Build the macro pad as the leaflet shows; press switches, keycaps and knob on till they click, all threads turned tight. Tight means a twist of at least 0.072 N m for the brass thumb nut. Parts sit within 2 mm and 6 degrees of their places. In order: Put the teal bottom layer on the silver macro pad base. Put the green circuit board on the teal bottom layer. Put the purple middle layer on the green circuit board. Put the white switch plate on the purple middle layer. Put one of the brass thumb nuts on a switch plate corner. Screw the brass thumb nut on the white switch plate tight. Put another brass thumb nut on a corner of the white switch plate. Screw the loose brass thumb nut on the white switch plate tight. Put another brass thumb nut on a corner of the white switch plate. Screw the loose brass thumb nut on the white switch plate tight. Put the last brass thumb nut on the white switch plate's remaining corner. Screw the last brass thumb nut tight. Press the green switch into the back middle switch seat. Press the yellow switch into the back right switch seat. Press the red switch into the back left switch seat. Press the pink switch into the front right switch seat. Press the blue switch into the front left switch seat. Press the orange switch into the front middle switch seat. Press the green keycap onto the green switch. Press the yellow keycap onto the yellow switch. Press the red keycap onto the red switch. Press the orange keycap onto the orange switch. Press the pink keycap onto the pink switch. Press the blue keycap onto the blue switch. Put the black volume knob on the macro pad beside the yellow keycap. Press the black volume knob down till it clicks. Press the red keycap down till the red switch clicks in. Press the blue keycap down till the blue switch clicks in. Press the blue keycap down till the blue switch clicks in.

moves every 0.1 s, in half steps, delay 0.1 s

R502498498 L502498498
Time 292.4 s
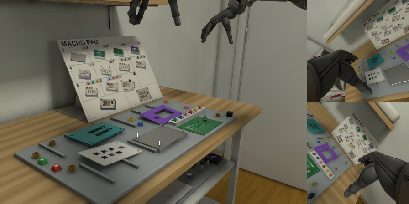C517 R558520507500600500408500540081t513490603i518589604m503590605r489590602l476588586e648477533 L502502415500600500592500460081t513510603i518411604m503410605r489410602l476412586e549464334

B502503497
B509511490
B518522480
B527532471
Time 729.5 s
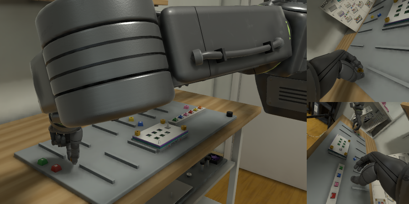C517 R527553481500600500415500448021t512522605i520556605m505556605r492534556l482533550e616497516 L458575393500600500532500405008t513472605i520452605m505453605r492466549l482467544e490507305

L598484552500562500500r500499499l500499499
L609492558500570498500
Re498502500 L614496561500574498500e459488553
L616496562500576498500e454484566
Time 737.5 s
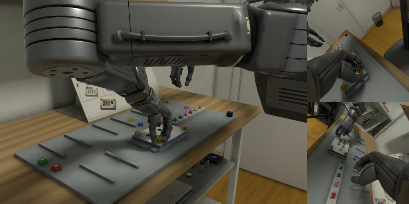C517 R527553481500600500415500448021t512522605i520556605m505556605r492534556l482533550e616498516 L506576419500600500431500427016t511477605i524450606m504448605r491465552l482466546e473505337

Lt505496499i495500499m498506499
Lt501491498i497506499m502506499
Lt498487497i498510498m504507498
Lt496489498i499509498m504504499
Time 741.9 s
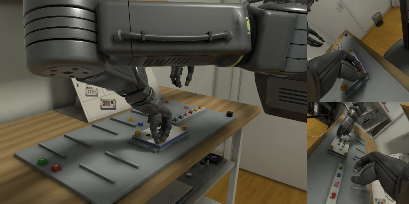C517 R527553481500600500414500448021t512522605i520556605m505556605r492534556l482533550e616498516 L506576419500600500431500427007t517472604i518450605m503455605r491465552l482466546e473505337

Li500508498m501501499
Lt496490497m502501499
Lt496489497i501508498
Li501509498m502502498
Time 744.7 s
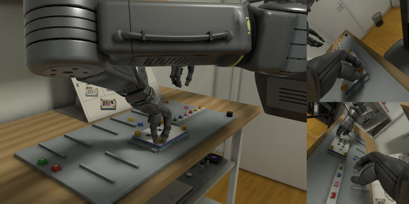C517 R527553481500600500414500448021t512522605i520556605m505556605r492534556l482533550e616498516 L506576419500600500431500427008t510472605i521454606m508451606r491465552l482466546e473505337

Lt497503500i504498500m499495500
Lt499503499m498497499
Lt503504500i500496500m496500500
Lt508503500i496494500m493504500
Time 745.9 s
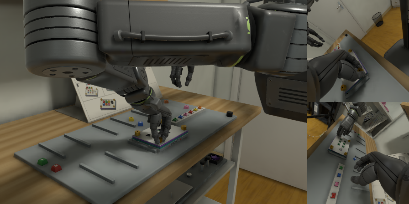C517 R527553481500600500414500448021t512522605i520556605m505556605r492534556l482533550e616498516 L506576419500600500431500427007t516472605i517450605m504455605r491465552l482466546e473505337

Lt496490497i501508498m502501499
Lt496489497i501509498
Lm502502498
Lt497488497i500509498m502503498
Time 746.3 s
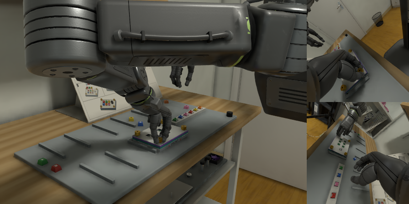C517 R527553481500600500414500448021t512522605i520556605m505556605r492534556l482533550e616498516 L506576419500600500431500427008t513473605i520452606m506452606r491465552l482466546e473505337

Lm501503498
Li499508497
Lt498500500i502501500m500498500
Lt498503500i504498500m499496500
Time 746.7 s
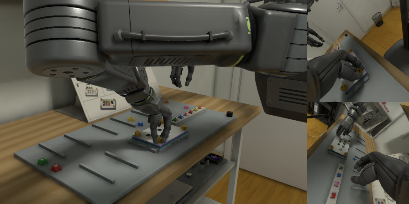C517 R527553481500600500414500448021t512522605i520556605m505556605r492534556l482533550e616498516 L506576419500600500431500427007t509472605i522455606m508450606r491465552l482466546e473505337

Lt498504500
Lt501504499i501496499m497498499
Lt506503500i498494500m494502500
Lt509501500i494493500m493505500
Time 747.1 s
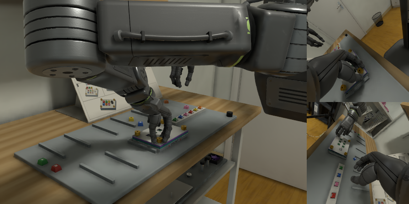C517 R527553481500600500415500448021t512522605i520556605m505556605r492534556l482533550e616498516 L506576419500600500431500427014t508476605i525452605m506447605r491465552l482466546e473505337

Lt509500500i494495500m495506500
Lt505496499i495500499m498506499
Lt501491498i497506499m502506499
Lt498487497i498509498m504507498
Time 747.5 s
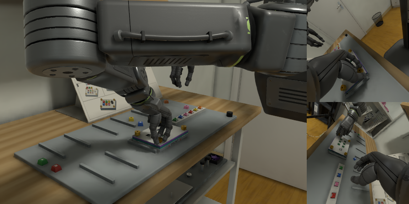C517 R527553481500600500414500448021t512522605i520556605m505556605r492534556l482533550e616498516 L506576419500600500431500427012t517475604i519447605m500454605r491465552l482466546e473505337

Lt496490498i498509498m504504499
Lt496491498i499508498m502502499
Lt496491498i500508498m501501499
Lt496490497i501508498m501501499
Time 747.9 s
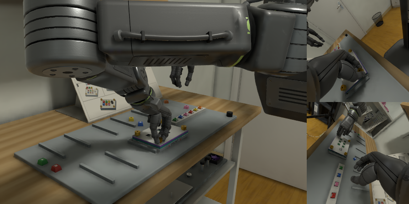C517 R527553481500600500414500448021t512522605i520556605m505556605r492534556l482533550e616498516 L506576419500600500431500427007t516472605i517451605m504455605r491465552l482466546e473505337

Lt496489497i501508498m502501499
Lt496489497i501509498m502502498
Lm502502498
Lt498488497i500509498m502503498
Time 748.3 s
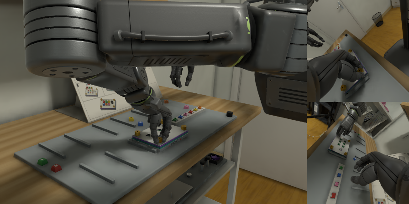C517 R527553481500600500414500448021t512522605i520556605m505556605r492534556l482533550e616498516 L506576419500600500431500427008t512472605i521452606m506452606r491465552l482466546e473505337

Lt499488497m501503498
Lt498499500i501502500m501499500
Lt497502500i503499500m500497500
Lt497504500i504498500m499496500
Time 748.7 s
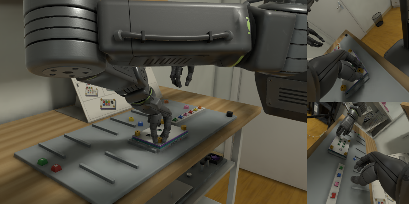C517 R527553481500600500415500448021t512522605i520556605m505556605r492534556l482533550e616498516 L506576419500600500431500427008t509473605i523455606m509450606r491465552l482466546e473505337

Lt499503499i503497499m497497499
Lt504503500i499495500m495500500
Lt509502500i495494500m493504500
Lt510501500i493494500m494506500
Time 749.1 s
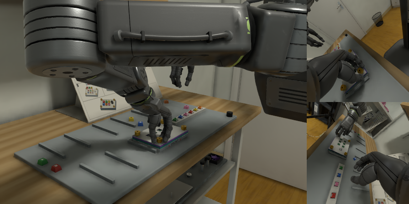C517 R527553481500600500415500448021t512522605i520556605m505556605r492534556l482533550e616498516 L506576419500600500431500427015t509476605i525451605m505447606r491465552l482466546e473505337

Lt507498500i494498500m497506500
Lt502493499i496503499m501506499
Lt499488497i497508498m503507498
Lt498487497i498509498m504506498
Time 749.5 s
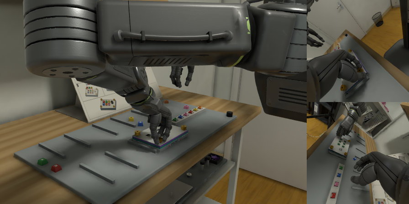C517 R527553481500600500414500448021t512522605i520556605m505556605r492534556l482533550e616498516 L506576419500600500431500427012t518475605i518448605m501453606r491465552l482466546e473505337

Lt496491498i499508498m503502499
Lt496491498i500508498
Lt495491497i501508498m501501499
Lt495490497i501509498m501501499
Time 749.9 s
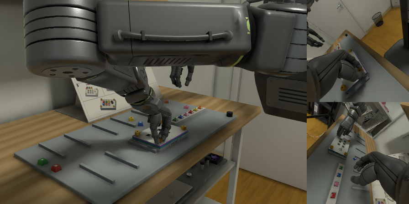C517 R527553481500600500414500448021t512522605i520556605m505556605r492534556l482533550e616498516 L506576419500600500431500427008t516473605i517450605m505455605r491465552l482466546e473505337

Lt496489497i501509498m502501499
Li501509498m502502498
Lt498488497m502503498
Lt498488497i500509498m501503498
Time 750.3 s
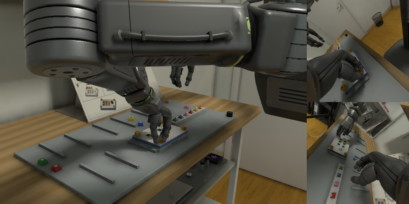C517 R527553481500600500414500448021t512522605i520556605m505556605r492534556l482533550e616498516 L506576419500600500431500427008t512473605i521453606m507452606r491465552l482466546e473505337

Li499508497
Lt497501500i503501500m500498500
Lt497504500i504498500m499495500
Lt499504500i503497500
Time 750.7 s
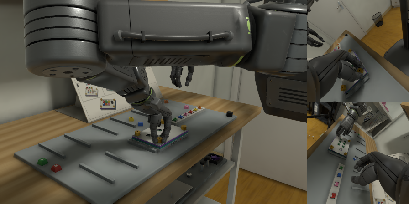C517 R527553481500600500415500448021t512522605i520556605m505556605r492534556l482533550e616498516 L506576419500600500431500427008t508473605i524455606m508449606r491465552l482466546e473505337

Lt502504500i500495500m496499500
Lt507502500i497494500m494503500
Lt510501500i494494500m493506500
Lt508499499i494496499m496506499
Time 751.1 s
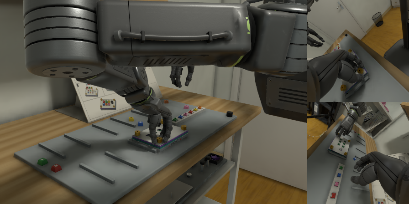C517 R527553481500600500415500448021t512522605i520556605m505556605r492534556l482533550e616498516 L506576419500600500431500427016t512477605i524449606m503448606r491465552l482466546e473505337

Lt504495499i495501499m499506499
Lt500490498i497506499m502506498
Lt498487497i498509498m504507498
Lt496490498i499509498m503503499
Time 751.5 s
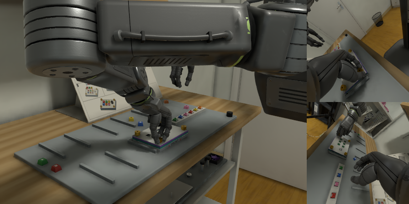C517 R527553481500600500414500448021t512522605i520556605m505556605r492534556l482533550e616498516 L506576419500600500431500427007t517472604i518450605m502455605r491465552l482466546e473505337

Lt496491498
Li500508498m501501499
Lt496490497i501508498m502501499
Lt496489497i501508498
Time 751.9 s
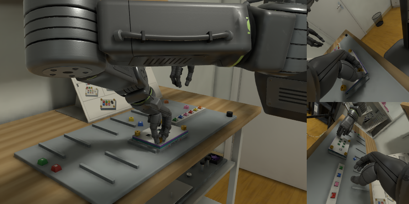C517 R527553481500600500414500448021t512522605i520556605m505556605r492534556l482533550e616498516 L506576419500600500431500427008t515472605i518451605m504454605r491465552l482466546e473505337

Lt496489497i501509498m502502499
Lt497488497m502502498
Li499509498
Lt499488497
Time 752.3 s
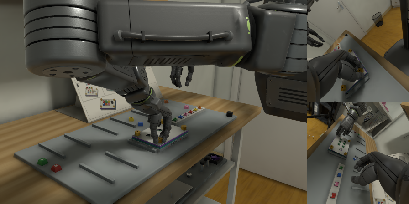C517 R527553481500600500414500448021t512522605i520556605m505556605r492534556l482533550e616498516 L506576419500600500431500427008t511472605i521453606m508451606r491465552l482466546e473505337

Lt498500500i502501500m501499500
Lt497503500i504499500m500496500
Lt497504500m499495500
Lt500503499i502497499m497498499
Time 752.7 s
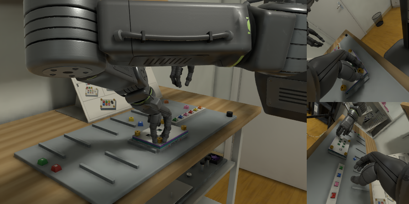C517 R527553481500600500414500448021t512522605i520556605m505556605r492534556l482533550e616498516 L506576419500600500431500427011t508474605i524454606m509448606r491465552l482466546e473505337

Lt505503500i498495500m494501500
Lt509501500i495493500m493505500
Lt509500500i494494500m495506500
Lt506497499i495499499m498506499
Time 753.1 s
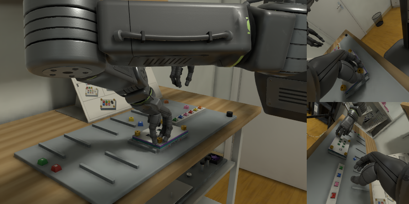C517 R527553481500600500415500448021t512522605i520556605m505556605r492534556l482533550e616498516 L506576419500600500431500427016t514477605i522448606m502449606r491465552l482466546e473505337

Lt501492498i496505499m501506499
Lt499488497i497509498m503507498
Lt496489498i498510498m504504499
Lt496491498i500508498
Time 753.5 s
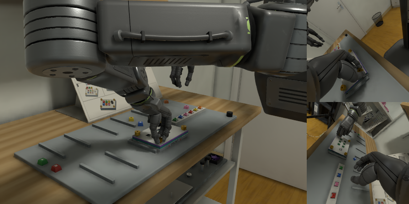C517 R527553481500600500414500448021t512522605i520556605m505556605r492534556l482533550e616498516 L506576419500600500431500427007t517472604i517450605m502456605r491465552l482466546e473505337

Lt496491498m502501500
Lt496490497i501508498m501501499
Li501508498m501501499
Lt496489497i501509498m502502498
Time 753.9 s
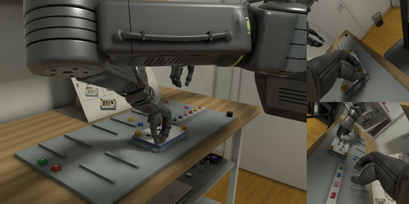C517 R527553481500600500414500448021t512522605i520556605m505556605r492534556l482533550e616498516 L506576419500600500431500427008t515473605i519451606m505454606r491465552l482466546e473505337

Lm502502498
Lt498488497i499509498m502503498
Lt499488497m501503498
Lt498499500i501502500m501499500
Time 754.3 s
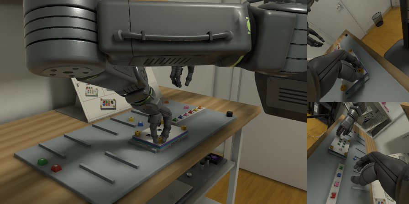C517 R527553481500600500414500448021t512522605i520556605m505556605r492534556l482533550e616498516 L506576419500600500431500427008t510472605i521454606m508451606r491465552l482466546e473505337

Lt498501500i503500500m500497500
Lt497503500i504498500m499496500
Lt499503499i503498499m498497499
Lt503503500i500496500m495500500
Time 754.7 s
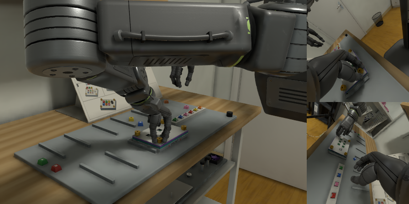C517 R527553481500600500415500448021t512522605i520556605m505556605r492534556l482533550e616498516 L506576419500600500431500427011t508474605i525453606m508447606r491465552l482466546e473505337

Lt507502500i496494500m493503500
Lt509501500i494494500m494506500
Lt507499500i494497500m496506500
Lt503494499i496502499m500506499
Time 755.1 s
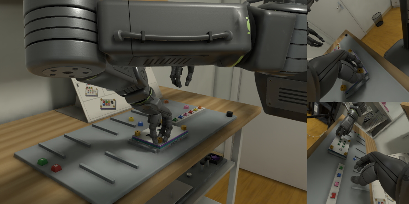C517 R527553481500600500415500448021t512522605i520556605m505556605r492534556l482533550e616498516 L506576419500600500431500427015t515476605i521447606m501451605r491465552l482466546e473505337

Lt500489498i497507498m503506498
Lt498487497i498510498m504506498
Lt496490498m503503500
Li500508498m502502500
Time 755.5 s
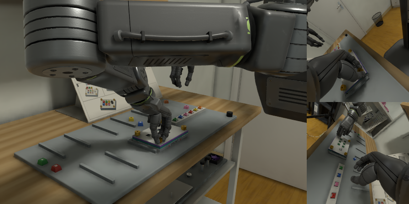C517 R527553481500600500414500448021t512522605i520556605m505556605r492534556l482533550e616498516 L506576419500600500431500427007t517472604i517450605m503455605r491465552l482466546e473505337

Lm501501499
Lt496490496i501508497m502501498
Lt496489496i501509497
Li501509498
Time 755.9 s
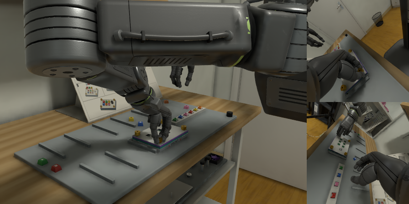C517 R527553481500600500414500448021t512522605i520556605m505556605r492534556l482533550e616498516 L506576419500600500431500427008t514473605i519451605m505453605r491465552l482466546e473505337

Lt498488497i500509498m502503498
Lt498488497
Li499508497m501503498
Lt502491498i499505498
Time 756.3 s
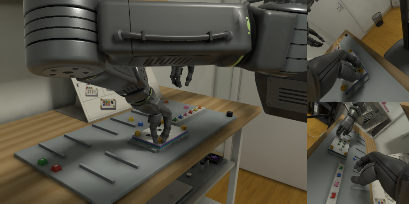C517 R527553481500600500414500448021t512522605i520556605m505556605r492534556l482533550e616498516 L506576419500600500431500427007t510472605i522454606m509451606r491465552l482466546e473505337

Lt500498499i502501499m499499499
Lt498503500i503498500m499496500
Lt498504500i503498500m498496500
Lt500504500i502497500m497498500
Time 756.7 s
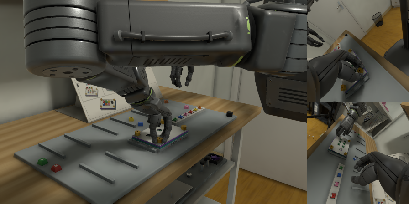C517 R527553481500600500415500448021t512522605i520556605m505556605r492534556l482533550e616498516 L506576419500600500431500427010t508473605i525454605m508448605r491465552l482466546e473505337

Lt503503500i500496500m496501500
Lt505502500i498496500m496502500
Lt499500500i500501500m501500500
Lt500499500i498498500m501498500r500500501
